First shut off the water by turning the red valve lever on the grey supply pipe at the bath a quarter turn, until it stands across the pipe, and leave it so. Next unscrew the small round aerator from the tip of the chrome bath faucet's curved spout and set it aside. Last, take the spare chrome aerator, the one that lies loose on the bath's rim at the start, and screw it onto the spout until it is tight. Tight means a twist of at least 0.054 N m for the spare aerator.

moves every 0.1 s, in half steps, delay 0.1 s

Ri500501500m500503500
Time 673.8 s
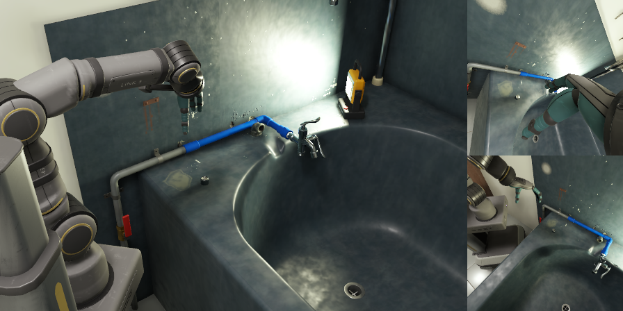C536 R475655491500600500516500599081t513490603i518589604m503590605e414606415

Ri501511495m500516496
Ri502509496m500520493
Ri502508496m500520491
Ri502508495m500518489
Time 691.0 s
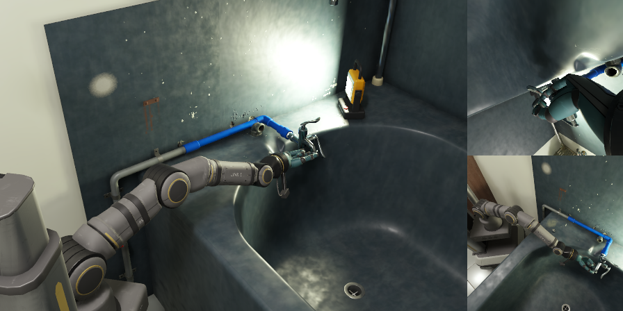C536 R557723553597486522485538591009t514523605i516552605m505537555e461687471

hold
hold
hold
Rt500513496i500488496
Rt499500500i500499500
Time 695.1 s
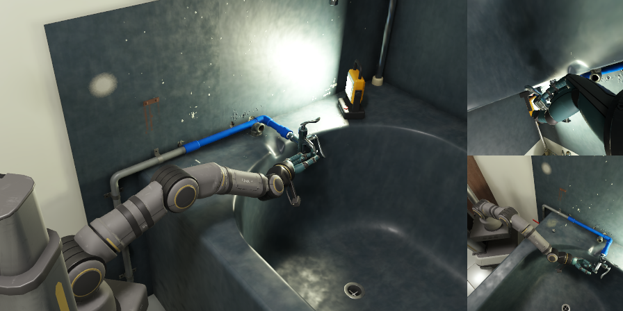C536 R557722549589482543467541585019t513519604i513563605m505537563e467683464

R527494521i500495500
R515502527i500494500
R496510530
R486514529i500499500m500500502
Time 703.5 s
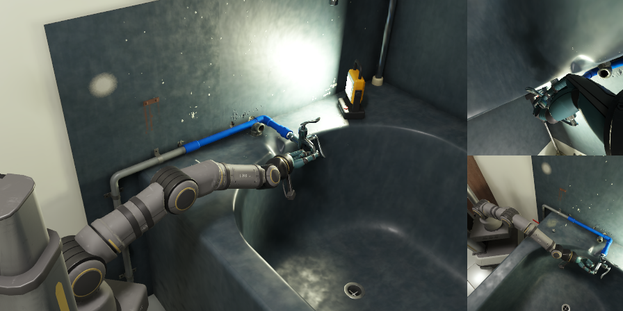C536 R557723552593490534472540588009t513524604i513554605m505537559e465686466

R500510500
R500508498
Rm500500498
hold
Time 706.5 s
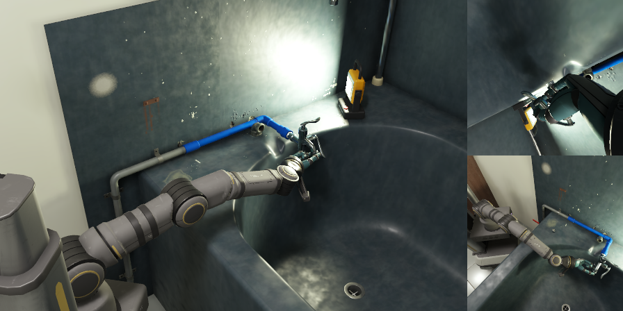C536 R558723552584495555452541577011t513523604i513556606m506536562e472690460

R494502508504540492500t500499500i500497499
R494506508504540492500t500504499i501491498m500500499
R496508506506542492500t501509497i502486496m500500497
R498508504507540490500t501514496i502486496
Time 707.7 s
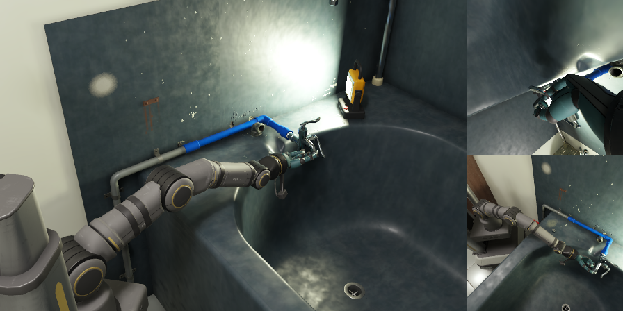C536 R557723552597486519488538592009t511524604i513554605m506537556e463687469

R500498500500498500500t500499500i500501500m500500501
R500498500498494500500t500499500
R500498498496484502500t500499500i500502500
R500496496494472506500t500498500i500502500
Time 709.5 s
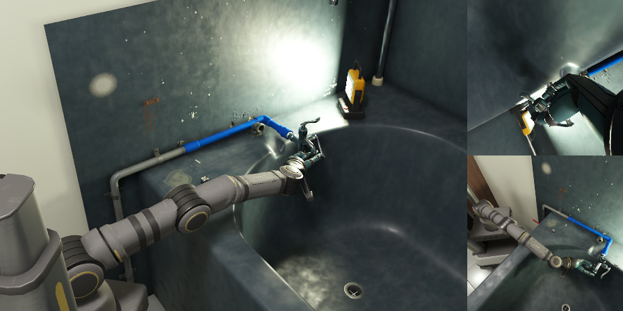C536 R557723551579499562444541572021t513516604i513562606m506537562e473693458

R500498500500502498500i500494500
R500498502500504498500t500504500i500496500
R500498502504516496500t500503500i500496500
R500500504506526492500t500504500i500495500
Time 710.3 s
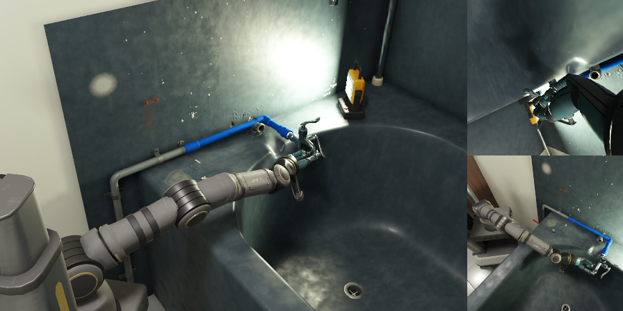C536 R557722552589492545462540583010t513524605i513557606m506537562e474688457

R496508506504540492500t501511496i502484495m500500497
R500506504507540490500t501515496
R500504500506532492500t502516495i502488496m500500497
R502500498
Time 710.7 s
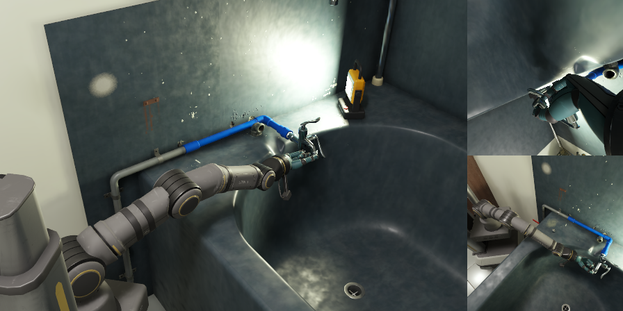C536 R557724552596488525482539590009t513523604i513552605m506537560e468687463

Rm500500497
Rt501514496i502487496
hold
Rm500500497
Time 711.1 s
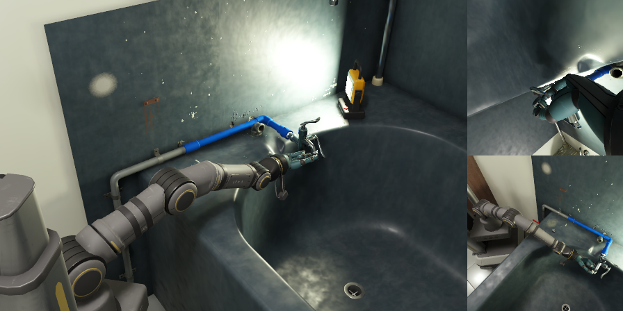C536 R557724552597486519488538592009t513524604i513553605m506537557e465688467

hold
hold
R490504491498490500500
R481502481498480502500m500501499
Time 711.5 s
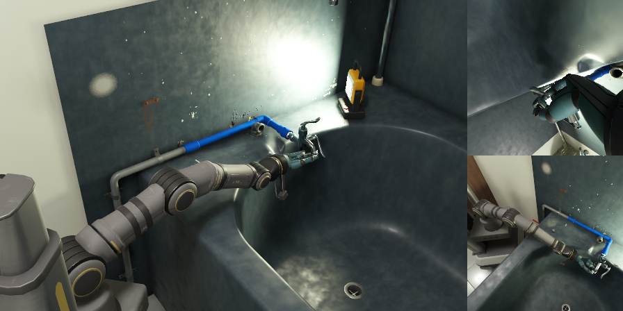C536 R557724552597486519488538592009t513524604i513553605m506537554e465688467

R480472461507480510500
R485432447521488521500
R497394436536506534500
R506372432546520543500
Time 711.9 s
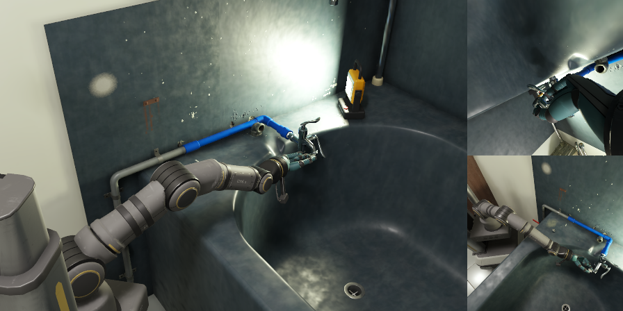C536 R555720546596491527477532592009t513524604i513554605m506538553e468679460

R498378432549528551500
R480388435551532553500
R453406435553534555500e438404453
R435420436553536555500
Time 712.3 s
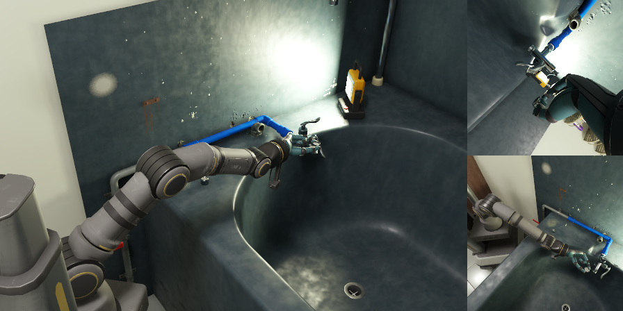C536 R553701535598512513487500599009t513524604i513554605m506538553e464662451

R421430436553536557500
R415436437551534557500
R413440439553534557500
R413444439553534555500
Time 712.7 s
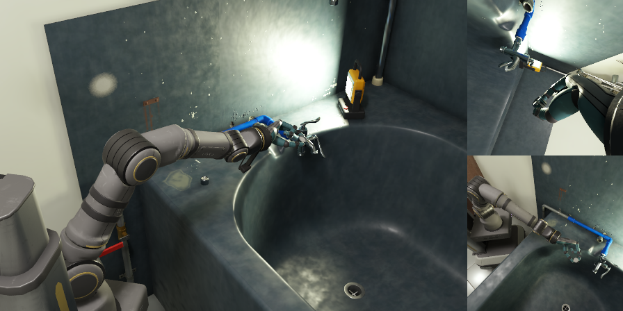C536 R541690524592540502511471595009t513524604i513554605m506538553e451648444

R413452447555534555500
R414462453555534553500
R414476465557532553500
R413492475559530551500
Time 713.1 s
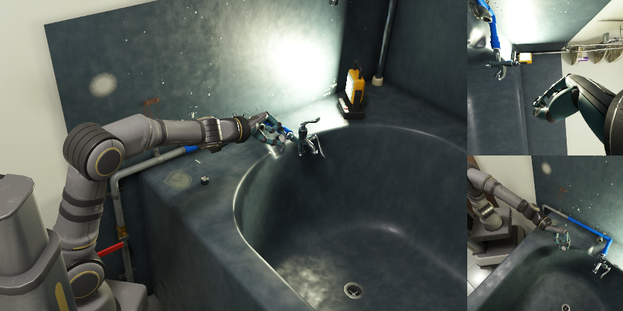C536 R527683515576565503539451578009t513524604i513554605m506538553e436639436

R413508487564530548500
R412522499564530546500
R413536511566528544500
R415548519566528542500
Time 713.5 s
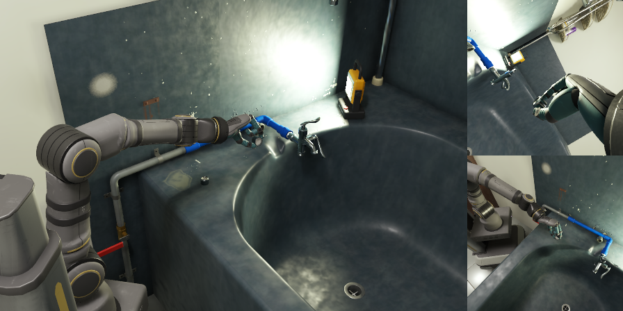C536 R514684514560579516561442554009t513524604i513554605m506538553e427636430

R414556527568528540500
R414562531570528538500
R412566533570528538500
R412568533570528538500
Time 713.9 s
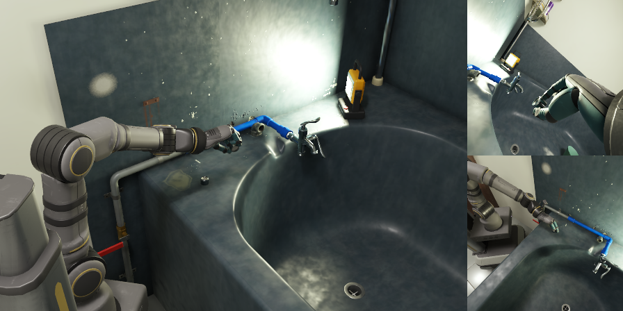C536 R497694519545580541582446517009t513524604i513554605m506538553e424636430

R412568533570528538500
R412568533570528538500
R412566533570528538500
R412568533570528538500
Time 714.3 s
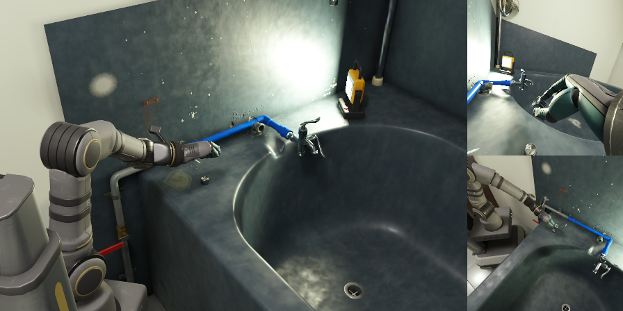C536 R483704525537568564592464485009t513524604i513554605m506538553e426637435

R414570535568526536500e536526570
R422572534562524533500
R444572531547518525500
R467570524529512516500
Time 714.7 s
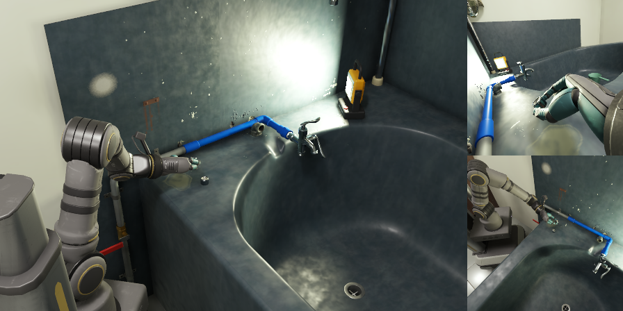C536 R469715531536548580593492463009t513524604i513554605m506538553e431641446

R487560515514506509500
R497544510
R500526504
hold
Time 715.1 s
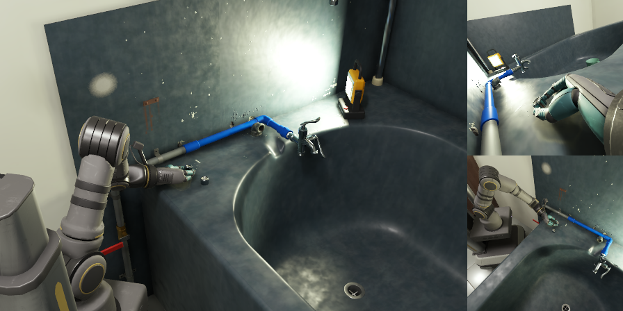C536 R466724534537542583591500459009t513524604i513554605m506538553e435647455

hold
R502502500500500500500
hold
hold
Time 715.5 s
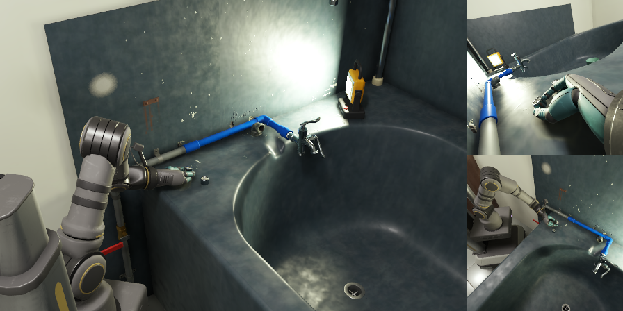C536 R466725534537542583591500459009t513524604i513553605m506538553e436647456

Rt501507498i501493498
R502500500t499500500i500500501
Rt500499500i500501500
Rt499499500i500502500
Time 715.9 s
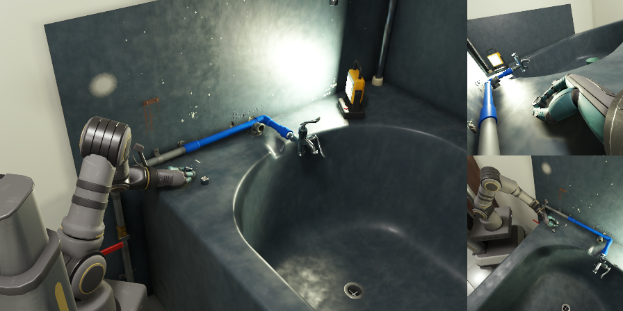C536 R466725534537542583591500459011t513523604i513555606m506538553e436647456

Rt500498500i500502499
Rt500497500i500503500
Rt500492500i500509500m500499503
Rm500499506
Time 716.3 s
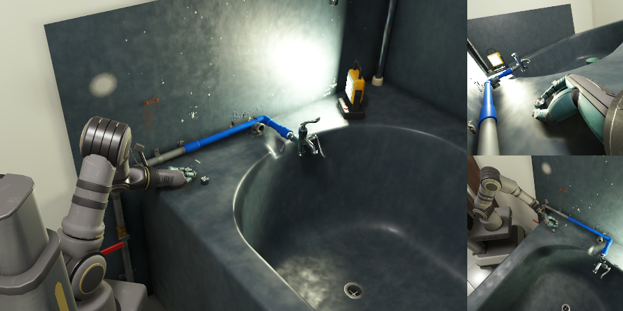C536 R467725534537542583591500459015t513520604i513557605m506538553e436647456

Rt500494500m499498506
Rm499500505
Rm499500504
hold
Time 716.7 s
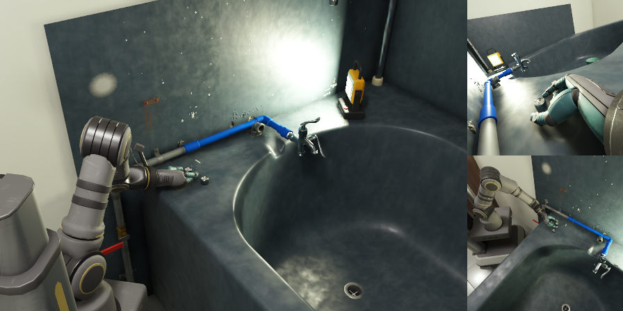C536 R467725534537542583591500459024t513514604i513565605m505536560e436647456

Rm500500502
R500498500
R496488494
R493470484
R496458466
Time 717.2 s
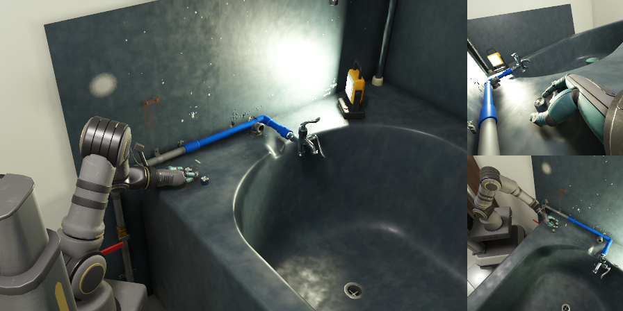C536 R466725533537542583591500459025t513513604i513565605m505536562e436647456

R507454446
R524466431
R540484422
R546498424
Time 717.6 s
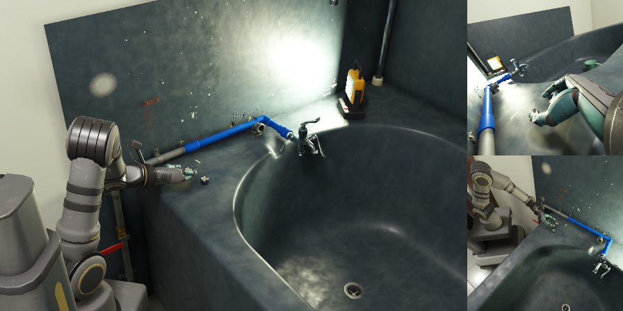C536 R467718526537542583591500459025t513513604i513565605m505536562e431641447

R544504434
R533504454
hold
R509502490
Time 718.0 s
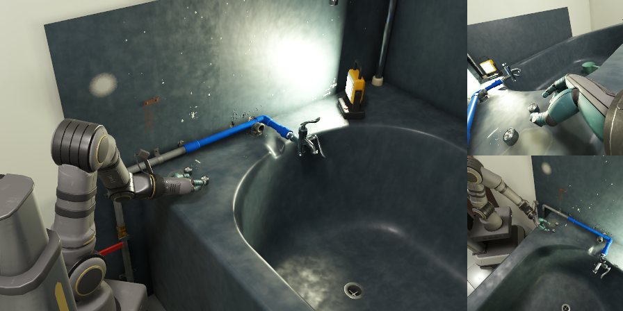C536 R474718515537542583591500459025t513513604i513565605m505536562e429638440

hold
hold
hold
R507510514
R513520527
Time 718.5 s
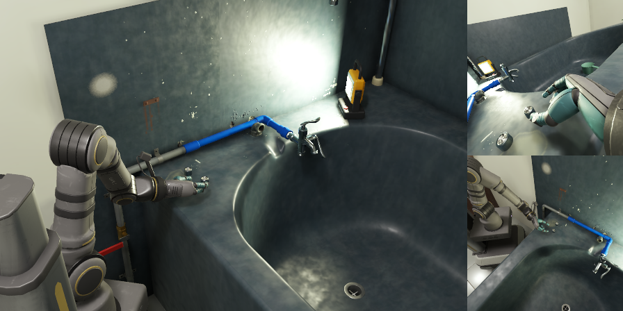C536 R475718514537542583591500459025t513513604i513565605m505536562e429638439

R518528537
R518528539
R516526535
R514520529
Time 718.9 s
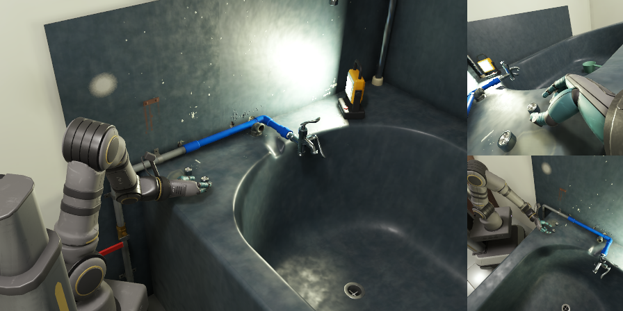C536 R477721518537542583591500459025t513513604i513565605m505536562e433641445

R509514519
hold
hold
hold
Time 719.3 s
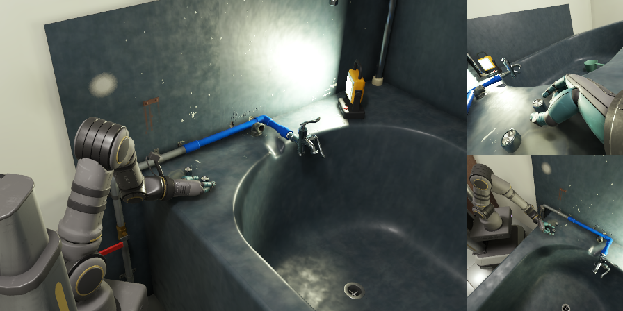C536 R479725522537542583591500459025t513513604i513565605m505536562e436643449

Rt500503500i500497500
Rt500505500i500495500
Ri500495500
Rt500504500i500494500
Rt500504500i500494500
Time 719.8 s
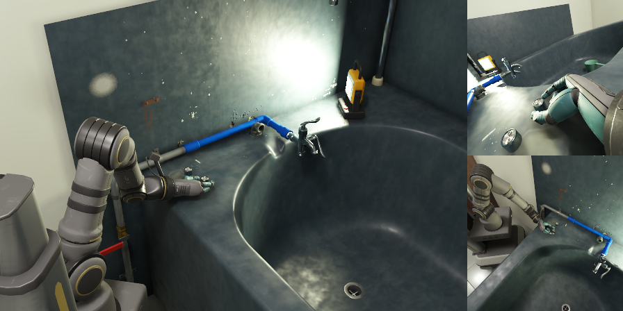C536 R479725523537542583591500459019t513517604i513561605m505536562e436643449

Rt500504500i500494500
Rt500504500i500494500
Rt499504500i500494500
Rt500504500i501494500
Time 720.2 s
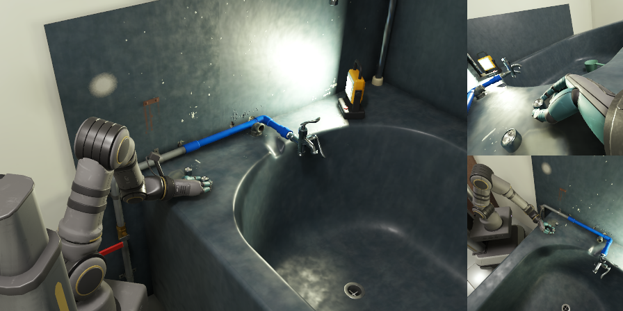C536 R479725523537542583591500459012t513521604i513554606m505536562e436643449

Rt500503499i501495498
Rt501509498i502490497m500500498
Rt501515495i502486494m500500497
R500496500
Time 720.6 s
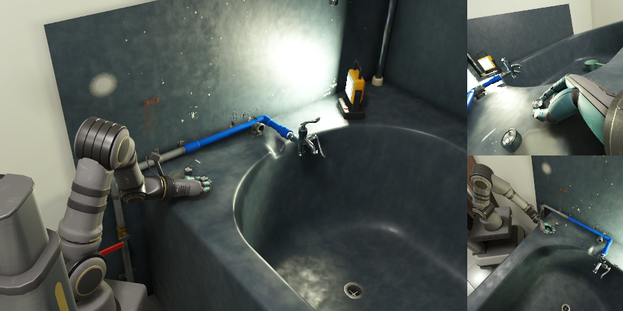C536 R479725523537542583591500459010t513521604i514552605m505536561e436643449

R500478500t502516496i502485495m500500497
R498456498m500500497
R498442496
R498442494m500500497
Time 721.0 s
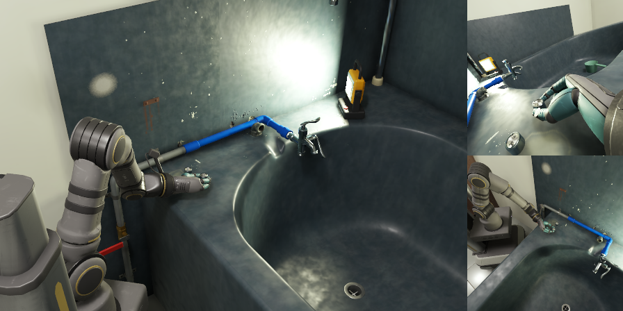C536 R478721522537542583591500459009t513522604i513552605m505537558e435642447

R500460496
hold
Rm500500498
hold
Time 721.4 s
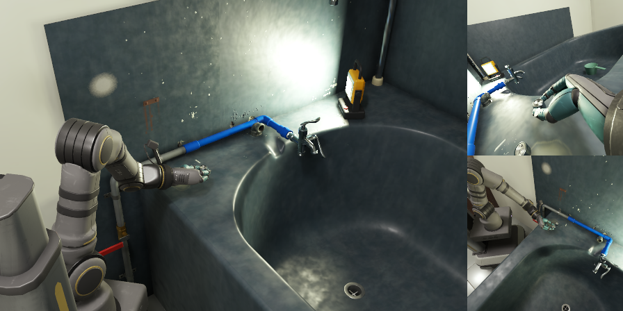C536 R478715522537542583591500459009t513522604i513552606m505537555e430639441

hold
R514496495486496495500m500501498
R529490488471492488500
R551484477451486481500
R564482469437482477500
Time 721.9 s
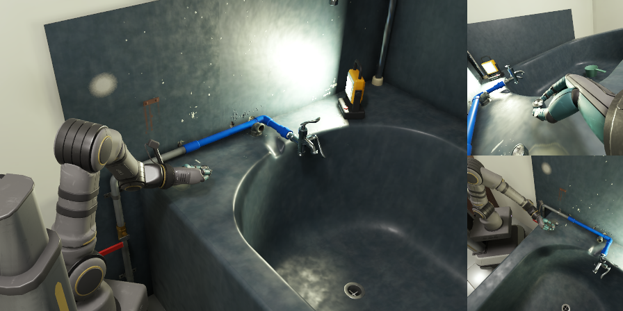C536 R480714521537546581592496461010t513522604i513552606m505537553e430639440

R574480466429478474500
R576480464425476472500
R578478464423476472500
R578480466422476470500
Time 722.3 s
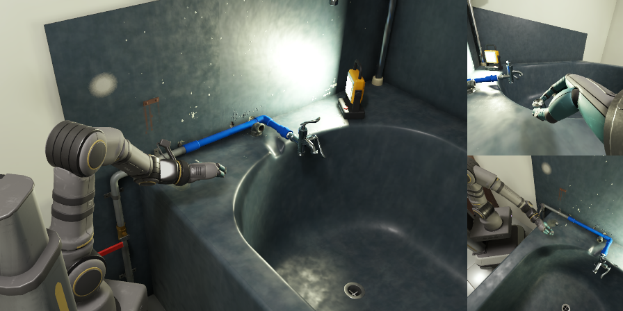C536 R491712515536568564593472477010t513522604i513552606m505538553e428637435

R576482466422476470500
R576482466422476470500
R576482466422478470500
R576484468422478470500
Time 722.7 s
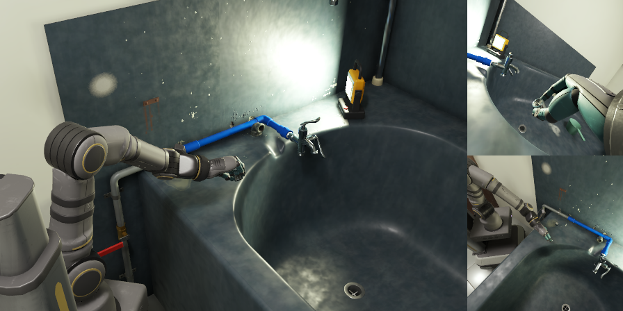C536 R503709509542583536588453506010t513522604i513552606m505538553e429637434

R576486470422478470500
R578488472424476470500
R579490482426474466500
R580492494428472462500
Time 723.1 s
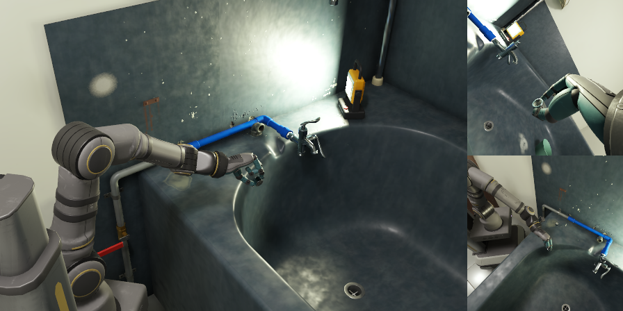C536 R516707503554584505577448538010t513522604i513552606m505538553e432638435

R582496510430470458500e553524529
R585500527434468454500
R586506541438464453500
R589508555443460451500
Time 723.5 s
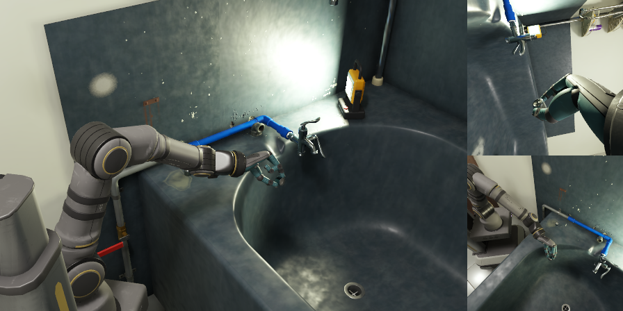C536 R530706503572568485557455569010t513522604i513552606m505538553e440641440

R590512569447456447500
R590514579449454447500
R589516585451452445500
R585518587453452445500
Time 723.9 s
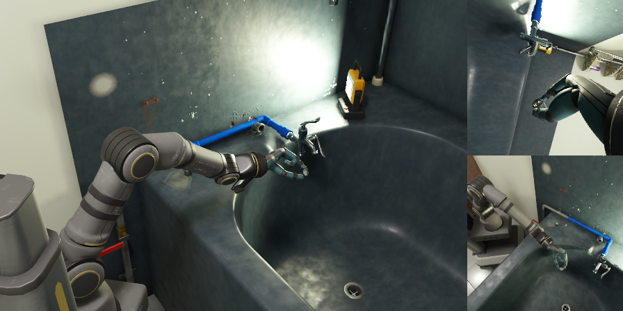C536 R545706512591540486528469591010t513522604i513552606m505538552e451649447

R576526584453452445500
R560534583453452445500
R532546582453452445500
R506558578453450447500e545586522
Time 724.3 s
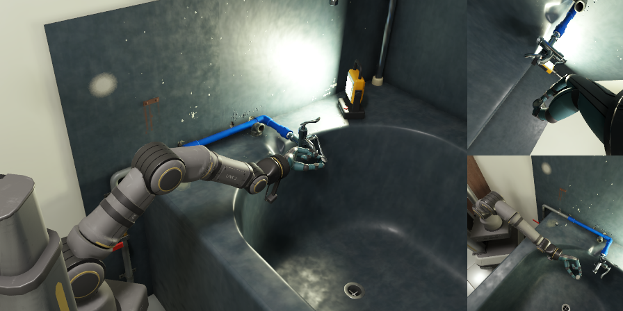C536 R558709527599509504497491600010t513523604i513552606m505538552e462663454

R472574577453450447500
R450582573455452447500
R454578570461456448500
R476564565473464450500
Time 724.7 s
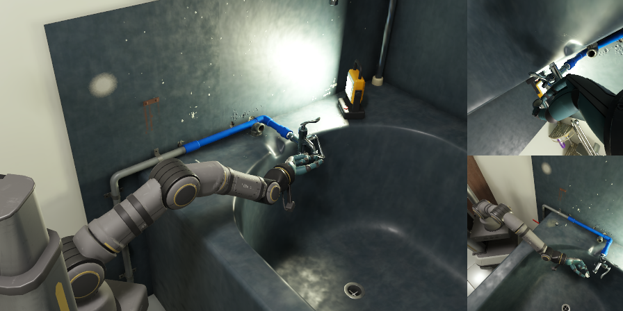C536 R556719540594485531472522593010t513523604i513552606m505538552e468676458

R511540553486474457500
R532520540498482468500
R531506524503490480500
hold
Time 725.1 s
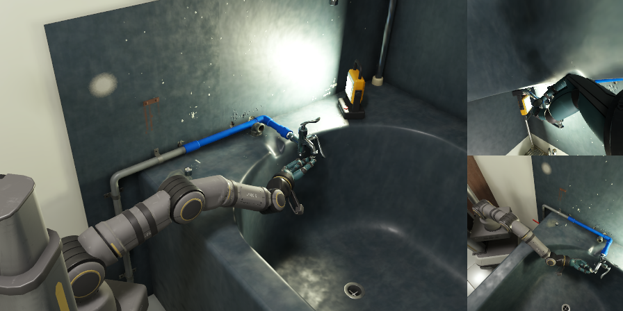C536 R555726550581467549465541584010t513523604i513552606m505538552e470692462

R506498502
hold
hold
hold
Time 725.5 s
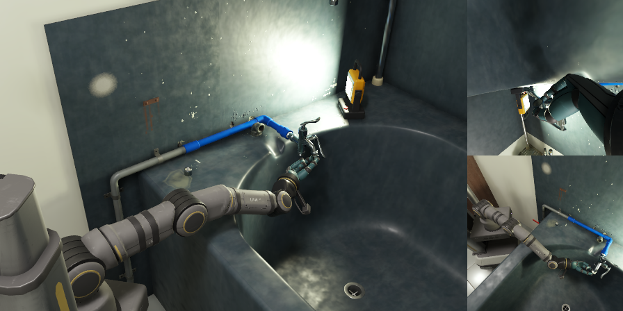C536 R557726551578463550465541584010t513523604i513552606m505538552e471699462

hold
hold
R500496500
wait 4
R498496502
R496492504
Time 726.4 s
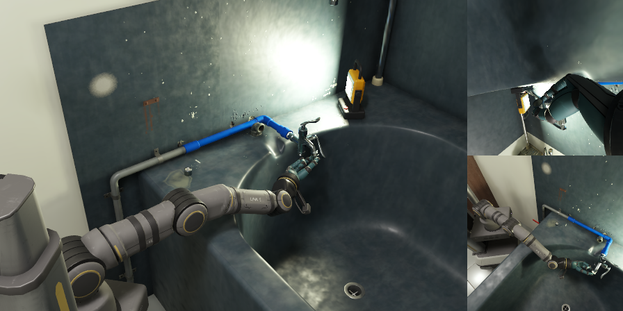C536 R557726551578463550465541584010t513523604i513552606m505538552e471699462

R496490504
R496490504
R498492504
R498490504
